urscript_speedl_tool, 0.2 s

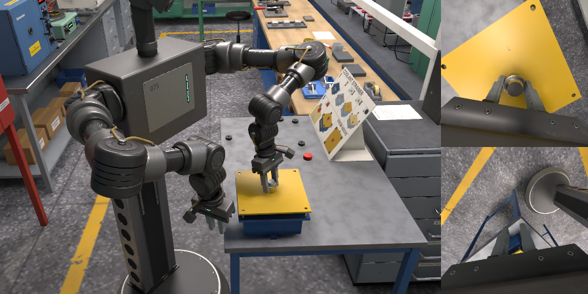R -30 797 816, 9 98 15, -88 0 48, 23. L 151 827 1041, 15 98 -13, -68 0 -73, 41. Base. Camera 1814, -1 54 84, 100 3 0

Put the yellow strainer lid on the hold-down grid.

speedl(in_tool([0.000, 0.000, 0.000, 0.00, 0.00, 0.00]), a=5) # right
rq_move(201) # right
speedl(in_tool([-0.008, -0.003, 0.045, 0.00, 0.00, 0.00]), a=5) # left
rq_move(183) # left
set_base([0.000, 0.000, 0.00])
